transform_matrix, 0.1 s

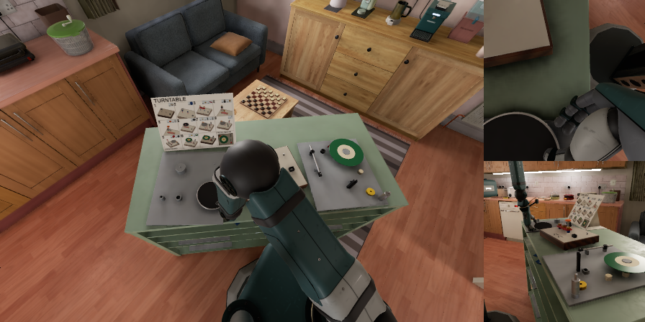R 202 444 47, 12 78 -62, -4 -62 -78, 30, tips 15 24 124, 24 69 125, 6 69 125. Base. Head 32 58. Camera -2 210 903, 45 28 -85, 53 -85 0
matrix: 0.992 -0.035 0.119 0.202 -0.115 -0.620 0.776 0.444 0.047 -0.784 -0.620 0.047; gripper: 0.030; thumb: 0.015 0.024 0.124; index: 0.024 0.069 0.125; middle: 0.006 0.069 0.125
base: 0.000 0.000 0.000
head: 0.558 1.012

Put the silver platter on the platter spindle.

matrix: 0.991 -0.041 0.126 0.203 -0.124 -0.620 0.775 0.445 0.047 -0.783 -0.620 0.045; thumb: 0.016 0.024 0.124; index: 0.023 0.070 0.126
head: 0.561 1.012
